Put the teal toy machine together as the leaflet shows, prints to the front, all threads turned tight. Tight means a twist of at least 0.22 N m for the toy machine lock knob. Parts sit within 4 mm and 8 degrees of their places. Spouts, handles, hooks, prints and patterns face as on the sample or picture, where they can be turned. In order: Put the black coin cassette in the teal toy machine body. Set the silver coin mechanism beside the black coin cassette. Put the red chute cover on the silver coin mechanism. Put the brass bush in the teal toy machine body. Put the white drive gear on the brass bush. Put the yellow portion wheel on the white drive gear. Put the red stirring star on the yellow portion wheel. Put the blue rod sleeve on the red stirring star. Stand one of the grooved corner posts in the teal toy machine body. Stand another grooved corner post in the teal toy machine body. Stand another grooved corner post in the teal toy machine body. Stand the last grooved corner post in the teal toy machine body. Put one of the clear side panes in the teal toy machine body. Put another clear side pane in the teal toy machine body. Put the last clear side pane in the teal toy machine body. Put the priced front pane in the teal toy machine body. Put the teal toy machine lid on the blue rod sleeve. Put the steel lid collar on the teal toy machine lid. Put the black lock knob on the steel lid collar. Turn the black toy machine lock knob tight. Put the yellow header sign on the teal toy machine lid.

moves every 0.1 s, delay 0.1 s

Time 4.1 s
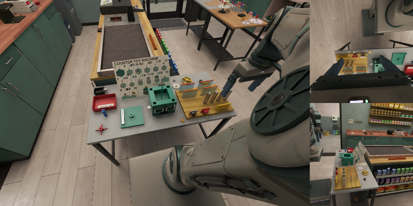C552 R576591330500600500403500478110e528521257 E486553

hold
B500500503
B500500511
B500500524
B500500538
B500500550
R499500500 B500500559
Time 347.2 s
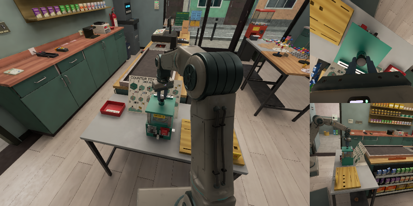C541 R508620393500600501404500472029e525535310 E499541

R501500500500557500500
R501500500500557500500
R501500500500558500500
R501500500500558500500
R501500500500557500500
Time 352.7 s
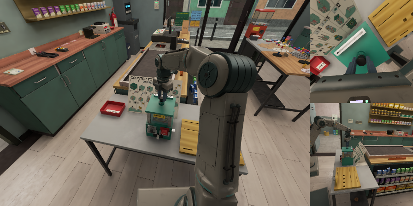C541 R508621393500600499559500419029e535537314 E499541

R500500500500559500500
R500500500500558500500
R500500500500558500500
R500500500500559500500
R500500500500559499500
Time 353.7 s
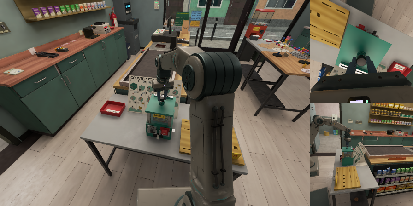C541 R508621393500600501401500485029e525536310 E499541

R501500500500559500500
R501500500500559500500
R501500500500559500500
R501500500500559500500
R501500500500559500500
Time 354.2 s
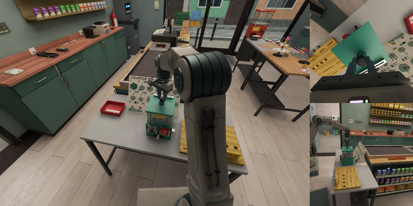C541 R508621393501600501435499576029e520536309 E499541

R501500500500559500500
R501500500500559500500
R501500500500559500500
R501500500500557500500
R501500500500549500500
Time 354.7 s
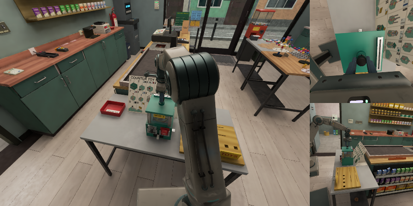C541 R508621393501600501532499595029e514536309 E499541

R501500500500539500500
R501500500500523500500
hold
hold
R501500499499500500500
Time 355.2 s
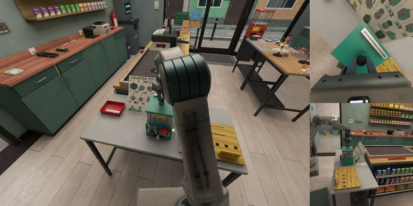C541 R508621393501600500578499563029e511537309 E499541

hold
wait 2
R501500499500492500511
R501500499500481500500
R500500500500465500500
R499500500499452500500
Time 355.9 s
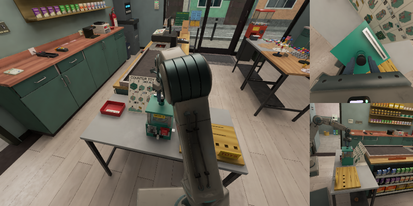C541 R508621393501600501571499571040e512537308 E499541

R500500500499445500500
R500499500500444500500
R500499500500444500500
R500500500500444500500
R501500500500443500500
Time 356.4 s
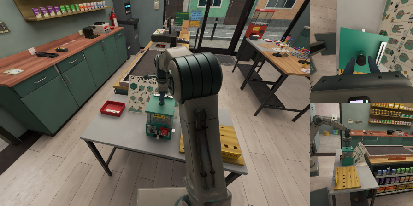C541 R508621393502600501488499599040e516536309 E499541

R501500500500443500500
R500500499500443500500
R500500500499444500500
R500500500499444500500
R500500500500444500500
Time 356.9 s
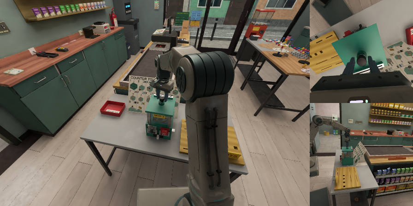C541 R508621393501600502410500544040e522536309 E499541

R500500500500443500500
R500500500500443500500
R500500500500444500500
R500500500500445500500
R501500500500452500500
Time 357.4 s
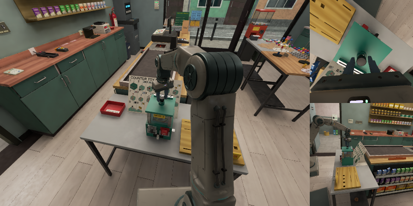C541 R508621393500600501414501450040e527536310 E499541

R500500500500462500500
R500500500500478500500
hold
hold
hold
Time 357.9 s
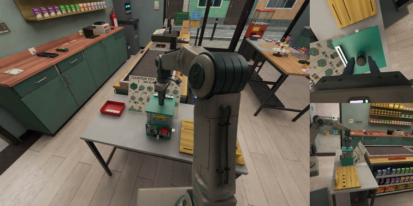C541 R508621393500600501453501412040e529536311 E499541

R500500500500508500460
R500500500500519500500
R500500500500536500500
R500500500500550500500
R500500501500557500500
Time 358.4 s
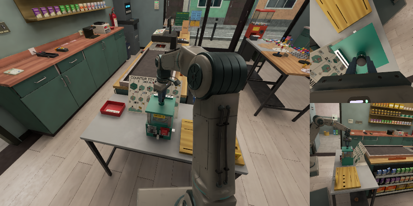C541 R508621393500600501432501427029e528536311 E499541

R500500501500559500500
R500500501500559500500
R501500501500559500500
R501500501500559500500
R501500501500559500500
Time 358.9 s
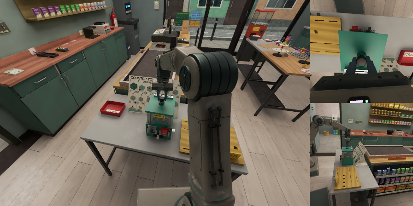C541 R508621393500600501402500518029e523536310 E499541

R501500501500559500500
R501500500500559500500
R501500500500559500500
R501500500500559500500
R501500500500559499500
